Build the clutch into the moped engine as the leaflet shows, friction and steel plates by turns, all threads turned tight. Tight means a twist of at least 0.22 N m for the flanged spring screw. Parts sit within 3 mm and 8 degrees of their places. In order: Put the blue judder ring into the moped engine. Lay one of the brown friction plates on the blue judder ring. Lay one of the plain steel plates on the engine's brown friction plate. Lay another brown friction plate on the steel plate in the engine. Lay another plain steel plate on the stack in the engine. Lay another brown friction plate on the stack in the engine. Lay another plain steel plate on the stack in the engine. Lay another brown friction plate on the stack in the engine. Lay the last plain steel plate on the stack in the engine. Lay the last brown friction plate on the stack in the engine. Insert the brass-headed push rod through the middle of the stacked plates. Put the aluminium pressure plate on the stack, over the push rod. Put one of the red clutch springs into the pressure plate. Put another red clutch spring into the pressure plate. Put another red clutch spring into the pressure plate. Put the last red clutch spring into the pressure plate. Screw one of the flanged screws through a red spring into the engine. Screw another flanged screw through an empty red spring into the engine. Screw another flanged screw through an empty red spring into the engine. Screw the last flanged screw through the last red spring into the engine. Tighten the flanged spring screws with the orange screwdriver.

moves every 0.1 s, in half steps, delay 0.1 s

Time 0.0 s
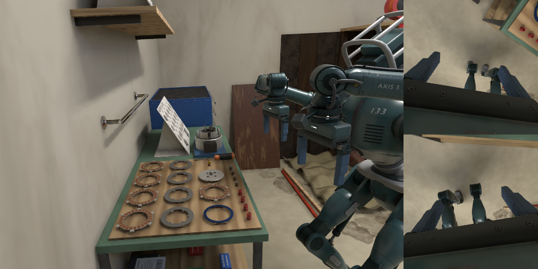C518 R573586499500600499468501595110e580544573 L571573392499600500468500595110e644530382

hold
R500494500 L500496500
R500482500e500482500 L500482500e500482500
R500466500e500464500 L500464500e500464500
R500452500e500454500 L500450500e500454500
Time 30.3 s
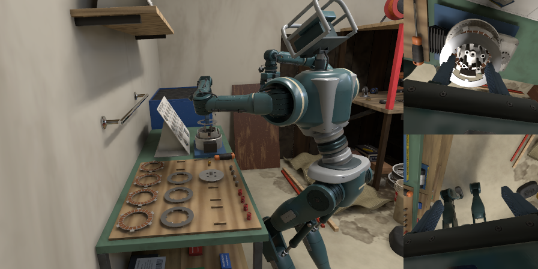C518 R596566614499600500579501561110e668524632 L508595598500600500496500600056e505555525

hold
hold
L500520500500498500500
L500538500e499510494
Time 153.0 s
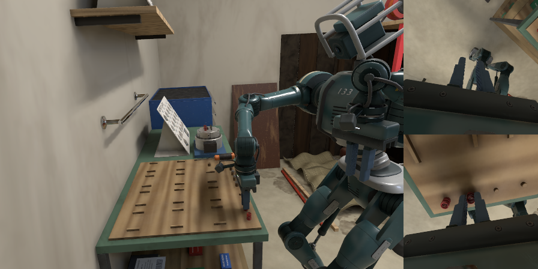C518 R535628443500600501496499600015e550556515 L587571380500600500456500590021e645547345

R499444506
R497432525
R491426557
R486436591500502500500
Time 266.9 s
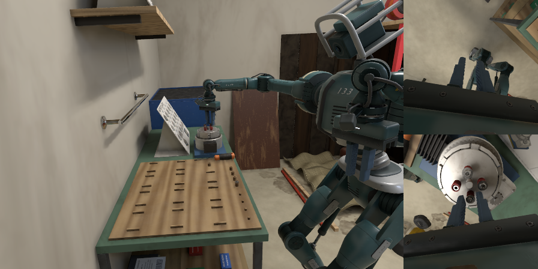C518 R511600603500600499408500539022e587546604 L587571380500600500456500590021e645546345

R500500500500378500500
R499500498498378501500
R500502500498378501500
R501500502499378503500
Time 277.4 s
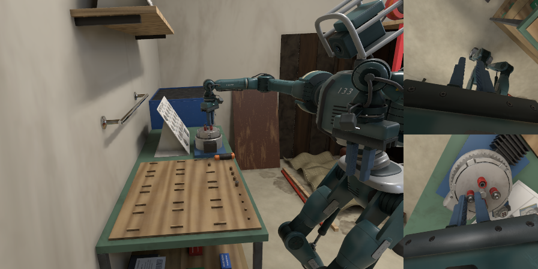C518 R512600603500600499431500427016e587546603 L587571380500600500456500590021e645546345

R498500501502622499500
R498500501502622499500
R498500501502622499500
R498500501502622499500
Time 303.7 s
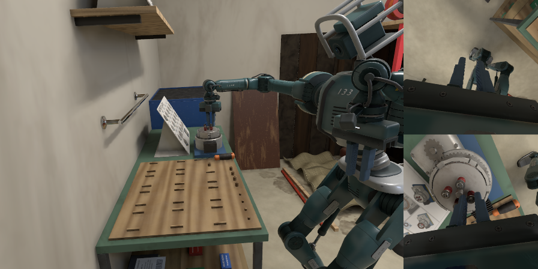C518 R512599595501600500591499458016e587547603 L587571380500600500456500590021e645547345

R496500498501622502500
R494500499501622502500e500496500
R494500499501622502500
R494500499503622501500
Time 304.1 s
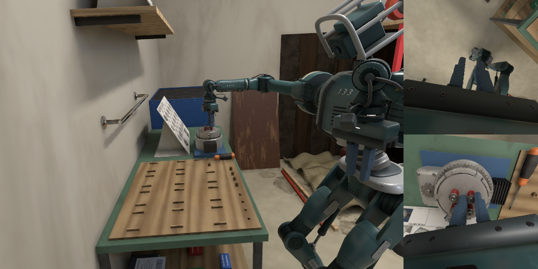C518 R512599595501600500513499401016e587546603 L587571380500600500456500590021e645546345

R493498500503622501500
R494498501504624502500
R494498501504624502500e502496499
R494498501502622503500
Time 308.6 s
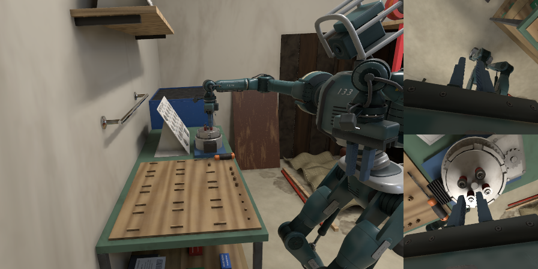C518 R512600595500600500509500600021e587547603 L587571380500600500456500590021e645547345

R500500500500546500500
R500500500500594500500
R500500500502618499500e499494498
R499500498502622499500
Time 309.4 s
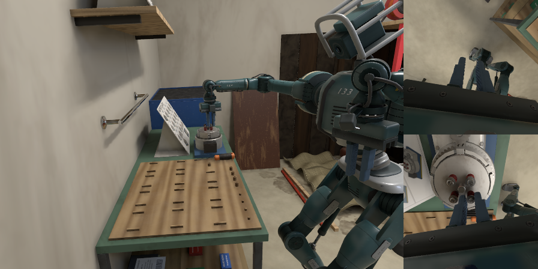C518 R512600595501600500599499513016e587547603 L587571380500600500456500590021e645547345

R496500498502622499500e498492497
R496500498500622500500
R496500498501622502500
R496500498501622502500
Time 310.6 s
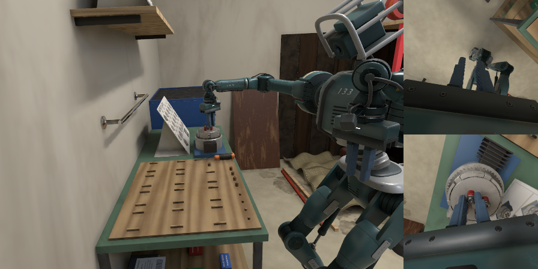C518 R512600595502600500411501455016e586546603 L587571380500600500456500590021e645547345

R497498502504622502500
R497498502501622502500
R497498502501622502500
R497498502503622501500
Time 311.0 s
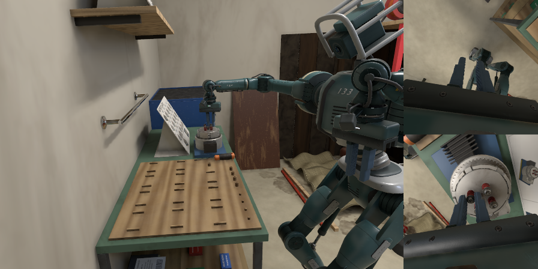C518 R512600595501600500409501542016e587547603 L587571380500600500456500590021e645547345

R497498502503624501500e502494499
R498498501503616501500
R498498501501572502500
R498498501500526500500
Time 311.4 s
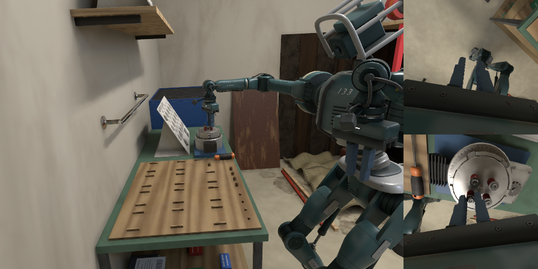C518 R512600595500600500463500593016e587546603 L587571380500600500456500590021e645547345

hold
hold
R498500501501450502510
R498500501498400501505
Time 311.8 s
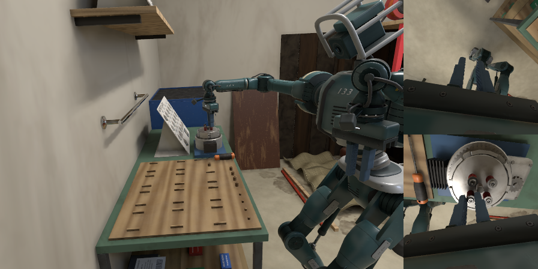C518 R512600595501600500461500592016e586546603 L587571380500600500456500590021e645547345

R500502500498380501500
R500500500498378501500
R501500502500378500500
R499500498500376500500e502496499
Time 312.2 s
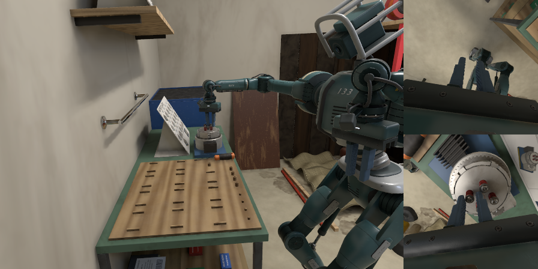C518 R512600595500600500402500518021e587547603 L587571380500600500456500590021e645547345

R499500498500378500500
R500500500498378501500
R501500502498378501500
R499500498498378501500
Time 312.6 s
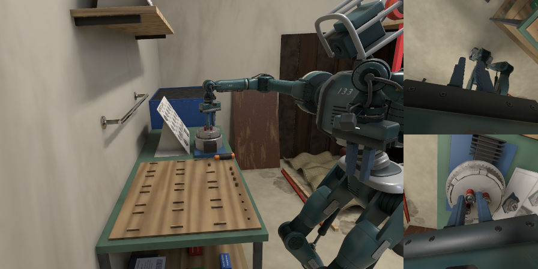C518 R512600595500600500418500443021e587547603 L587571380500600500456500590021e645547345

R500500500500378500500
R500500500500378500500e499494498
R500500500499376498500
R500498500497376499500
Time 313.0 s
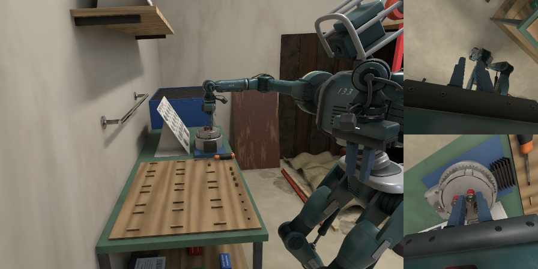C518 R512600595500600500493500400021e587547603 L587571380500600500456500590021e645547345

R500500500498378501500
R500500500498378501500
R500500500498378501500
R500500500498378501500
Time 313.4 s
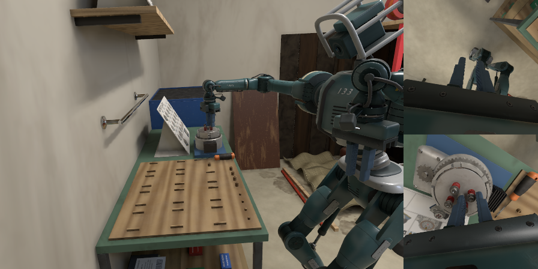C518 R511600595500600500581500442021e586547603 L587571380500600500456500590021e645546345

R501502502500378500500e499492498
R499500498500378500500
R499498498498378501500
R500500500497378499500
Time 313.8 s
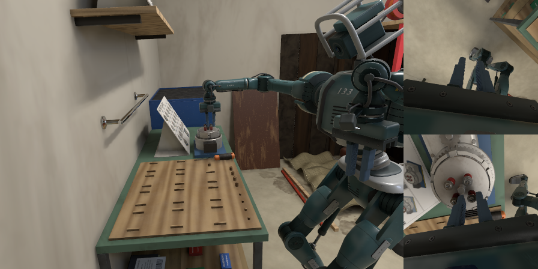C518 R512600595500600500596500527021e587546603 L587571380500600500456500590021e645547345

R501500502500378500500
R500500500500378500500
R500500500500378500500
R500500500497386499500
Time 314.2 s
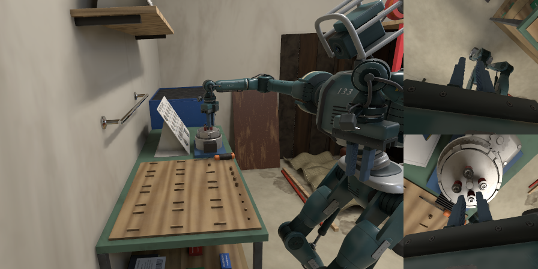C518 R512600595500600500549500587021e587547603 L587571380500600500456500590021e645547345

R500500500499426498500
R500500500500480500490
R500500500501546502500
R500500500500596500500e504492500
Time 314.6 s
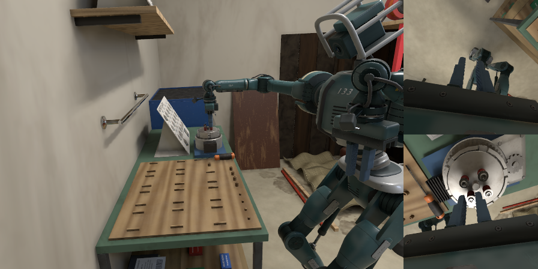C518 R512600595500600500513500599017e586547603 L587571380500600500456500590021e645547345

R500500500502618499500
R499500498502622499500
R499500498502622499494
R499500498500622500500
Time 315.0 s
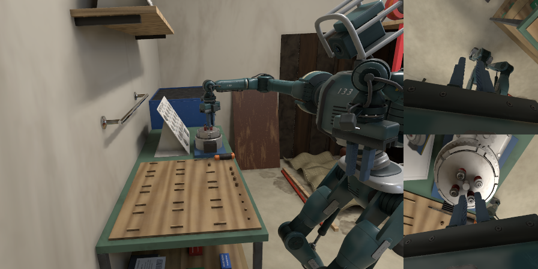C518 R512600595501600500589499545016e586547603 L587571380500600500456500590021e645547345

R498500497501622502500
R498500497501624502500
R498500497501622502500
R496500498500622500500e499496498
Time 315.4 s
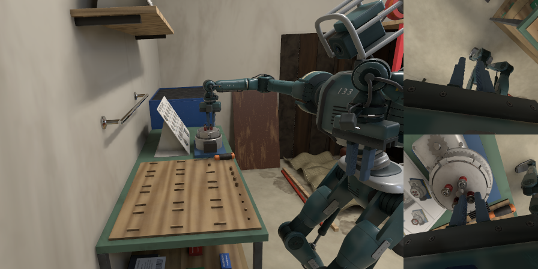C518 R512600595501600500595500469016e587547603 L587571380500600500456500590021e645547345

R496500498500622500500
R494500499501622502500
R494500499501622502500
R494500499501624502500
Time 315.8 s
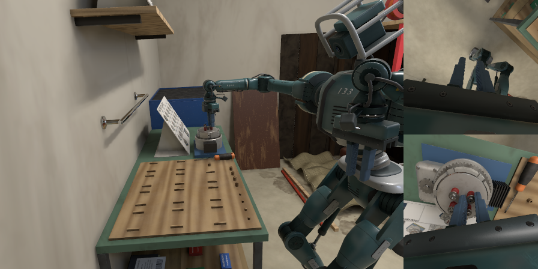C518 R512600595501600500535499406016e587547603 L587571380500600500456500590021e645546345

R494500499503624501500e499496498
R493500500503622501500
R493500500503622501500
R494500501504622502500
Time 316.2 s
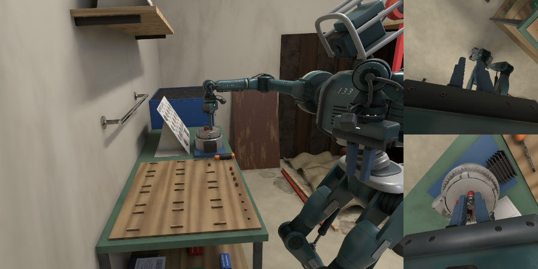C518 R512600595502600499448500414016e586547603 L587571380500600500456500590021e645546345

R494500501504622502500
R495500503501624502500e502492499
R495500503501624502500
R497500502503622501500
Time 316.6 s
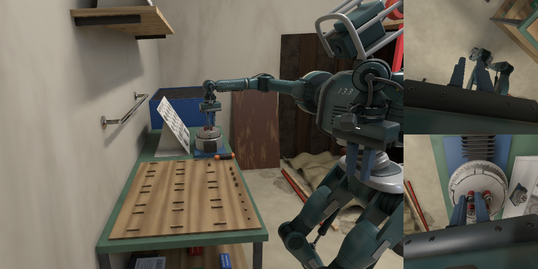C518 R512600595501600499400501498016e587546603 L587571380500600500456500590021e645547345

R497500502503622501500
R497500502503624501500
R498500504502624499500
R499500503502614499500
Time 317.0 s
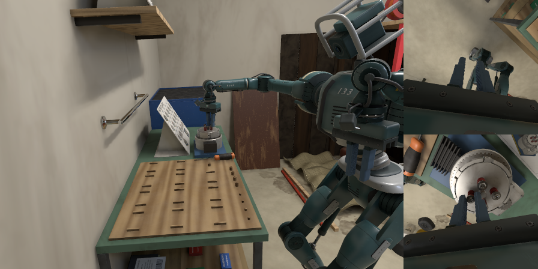C518 R512600595500600500437500577016e587546603 L587571380500600500456500590021e645547345

R498500501500572500500
R498500501500528500500
hold
hold
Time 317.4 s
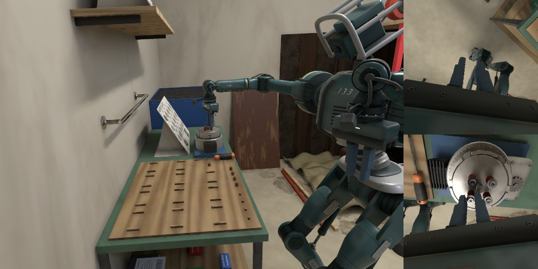C518 R512600595501600500465500594016e586547603 L587571380500600500456500590021e645547345

R500502500500450500510
R500502500498400501506
R498502501498378501500e504494500
R498500501498378501500
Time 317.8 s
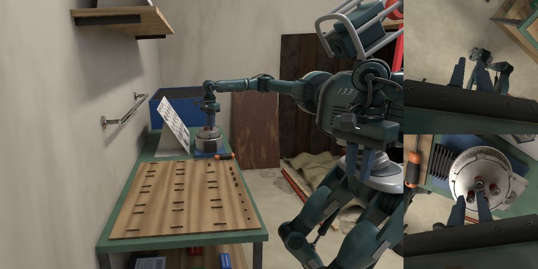C518 R512600595501600500427501568022e586547603 L587571380500600500456500590021e645547345

R500498500500378500500
R501500497498376501500
R499500498498376501500
R500500500498378501500
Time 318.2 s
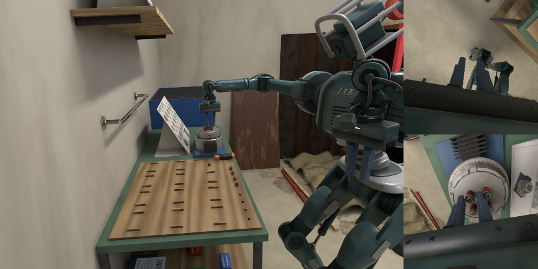C518 R512600595500600500404500474022e586547603 L587571380500600500456500590021e645547345

R500500500500378500500
R499500498498376501500
R500500500498378501500e500496500
R500500500498378501500
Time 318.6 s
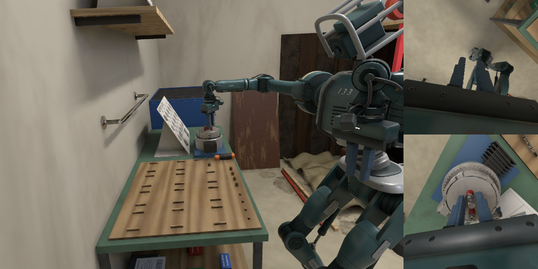C518 R512600595500600500461500408022e587547603 L587571380500600500456500590021e645546345

R500500500498378501500
R500502500500378500500
R500500500500378500500
R502500499498378501500
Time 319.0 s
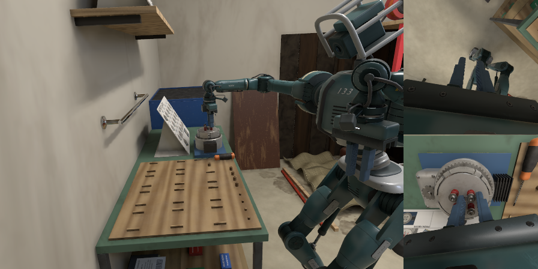C518 R511600595500600500548500412022e586547603 L587571380500600500456500590021e645546345

R500500500497378499500e502496499
R500500500500378500500
R500500500500378500500
R499500498497376499500
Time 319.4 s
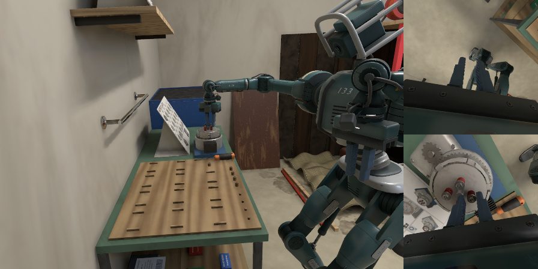C518 R512600595500600501596500471022e587547603 L587571380500600500456500590021e645546345

R500500500497378499500
R500500500498378501500
R500500500498378501500e502496499
R499500498500378500500
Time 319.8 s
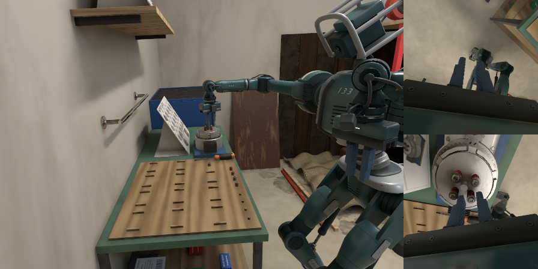C518 R512600595500600500582500557022e587547603 L587571380500600500456500590021e645546345

R500498500500378500500
R500500500498386501500
R500500500498428501500
R500502500500480500489
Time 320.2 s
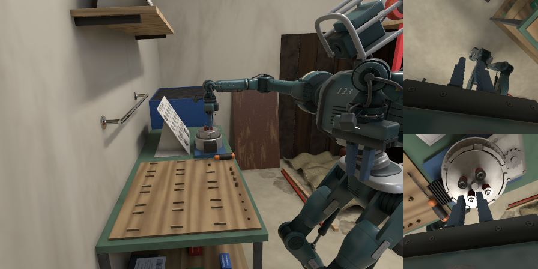C518 R512600595500600500513500599022e587547603 L587571380500600500456500590021e645546345

R500500500502544499500
R500500500502596499500
R500500500500618500500e499494498
R500500500500622500500
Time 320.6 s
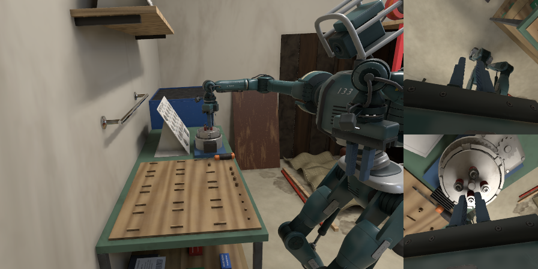C518 R512600595500600500560500580016e587547603 L587571380500600500456500590021e645546345

R499500498502622499494
R499500498502622499500
R498498497501622502500
R498498497501622502500
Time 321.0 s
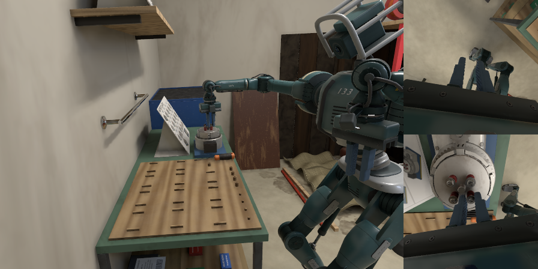C518 R512600595501600500599499514016e586547603 L587571380500600500456500590021e645547345

R498498497501622502500
R496498498501622502500e502494499
R496498498501622502500
R494498499501622502500
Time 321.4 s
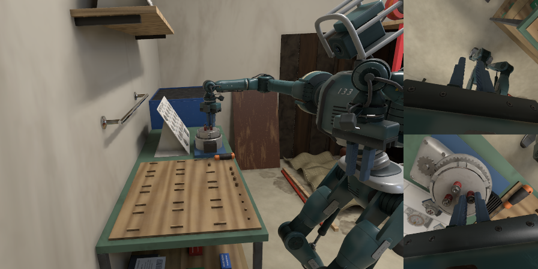C518 R512600595501600500572499431016e587547603 L587571380500600500456500590021e645547345

R494498499501622502500
R494498499502624503500
R493498500504624502500
R493498500503622501500e501492497
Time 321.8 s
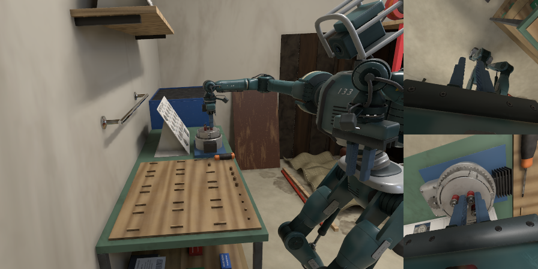C518 R512600595501600500490500400016e587547603 L587571380500600500456500590021e645547345

R494498501501622502500
R494498501502622503500
R496498500504622502500
R496498500503624501500
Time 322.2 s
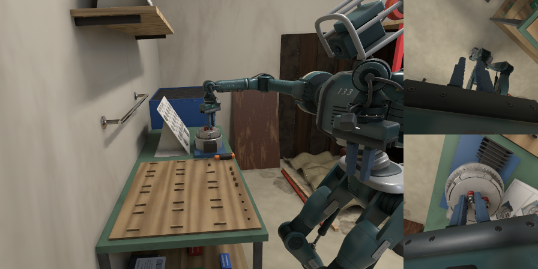C518 R512600595501600500411501455016e587546603 L587571380500600500456500590021e645547345

R497498502503624501500
R497498502503622501500
R497498502503622501500
R497498502501622502500e500496500
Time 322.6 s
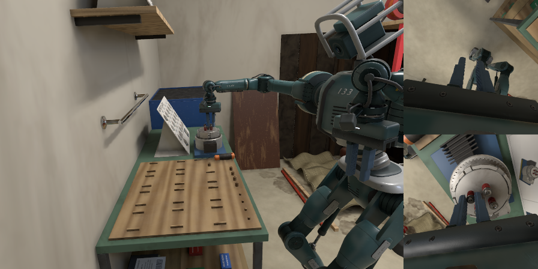C518 R512600595501600500409501542016e587547603 L587571380500600500456500590021e645547345

R497498502501622502500
R498498501501608502510
R498498501500534500505
R500500500500454500500
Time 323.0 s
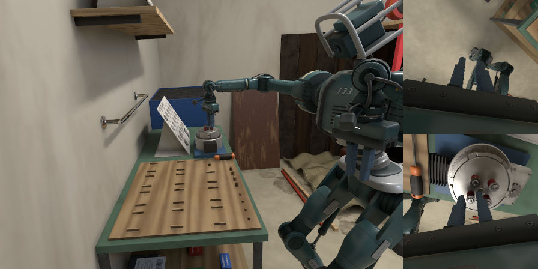C518 R512600595500600500455500589025e587547603 L587571380500600500456500590021e645546345

R500502500500412500500
R500502500500404500500
R500500500500404500500e499496498
R500500500498404501500
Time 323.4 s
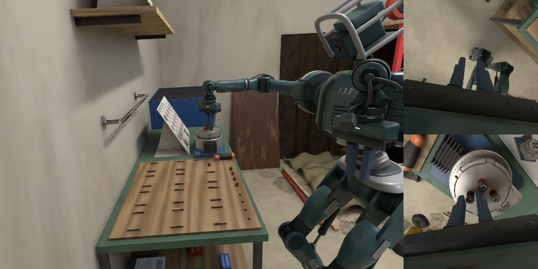C518 R512600595501600500412500547021e586547603 L587571380500600500456500590021e645546345

R500498500498404501500
R500500500500410500500
R500500500500444500500
R500500500500486500490
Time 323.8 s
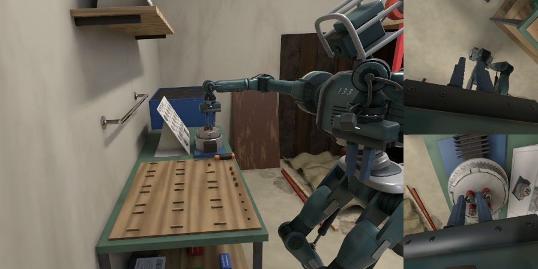C518 R512600595500600500402500481021e587547603 L587571380500600500456500590021e645546345

R500500500500536500500
R500500500500574500500
R500500500500592500500
R501500502502596499500e502494499
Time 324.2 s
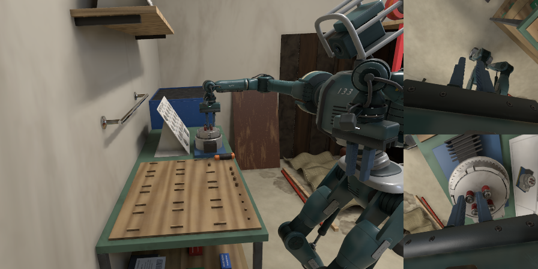C518 R512600595500600500401500516021e587547603 L587571380500600500456500590021e645546345

R498500501502596499500
R497500499500596500500
R497500499501596502500
R497500499501590502494
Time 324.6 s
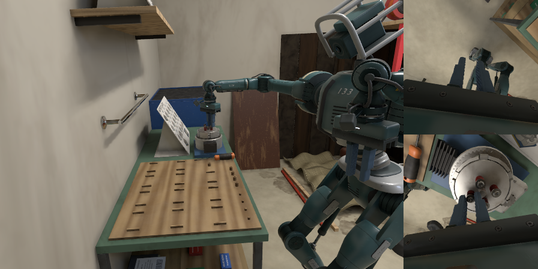C518 R512600595501600500442500582016e587547603 L587571380500600500456500590021e645546345

R497500499500556500500
R497500499500522500500
hold
hold
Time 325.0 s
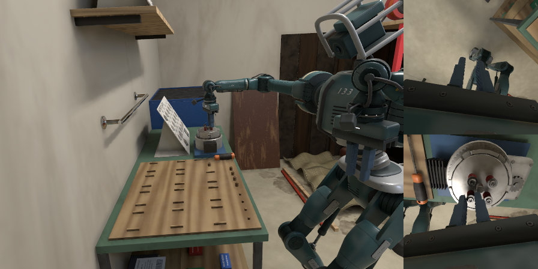C518 R512600595501600500465500594016e587547603 L587571380500600500456500590021e645546345

R497500499501498502510
R497500499501498502505
R498498501
R501484502
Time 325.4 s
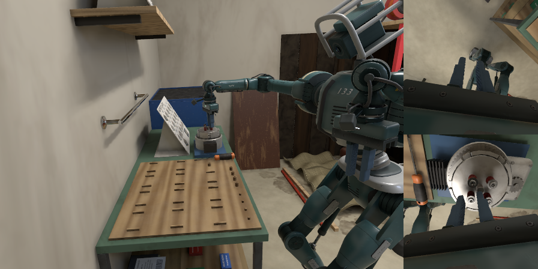C518 R512600595500600500465500594021e587547603 L587571380500600500456500590021e645546345

R500470500
R500460500
R503460498500494500534
R517472494502464499500
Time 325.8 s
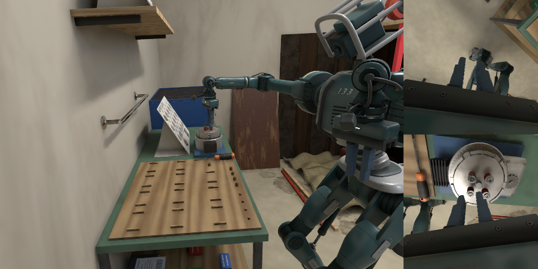C518 R512592595500600500463500593021e587545603 L587571380500600500456500590021e645546345

R535486488504430500500
R540494480505412504500
R534498472502408511500
R522502456500408519500
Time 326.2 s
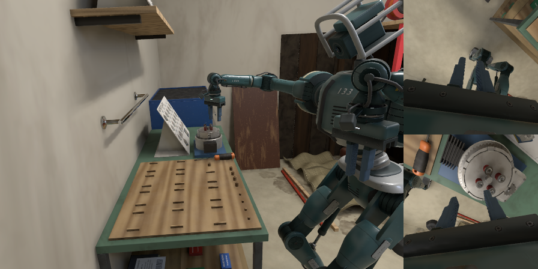C518 R518591591497600503423496564053e592546606 L587571380500600500456500590021e645546345

R512502443497408525500
R509502431496408531500
R510504421494408536500
R512506408495410541500
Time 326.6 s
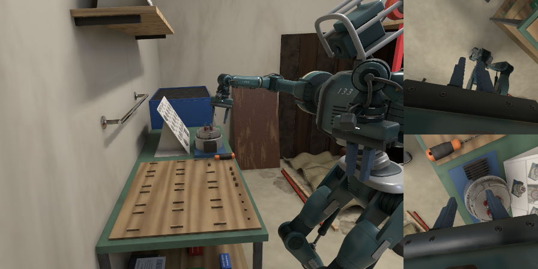C518 R521591579478597493403478502055e602548610 L587571380500600500456500590021e645546345

R516506401494414544500
R521504393492418547500
R528504389490420548500e545512508
R534502387488426552500e541514505 Le497504499
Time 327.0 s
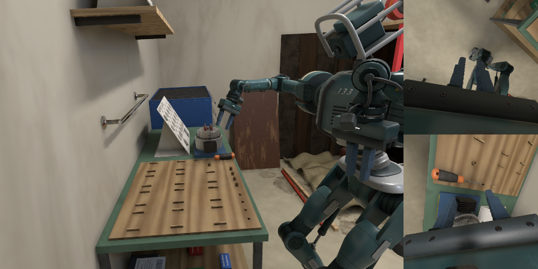C518 R526592554457583465438445444055e614550613 L587571380500600500456500590021e645547345

R537500388484434554500e540512504
R538496394481446556500e536506501
R542498404481456556500e531506500
R537496419481468556500e525506499
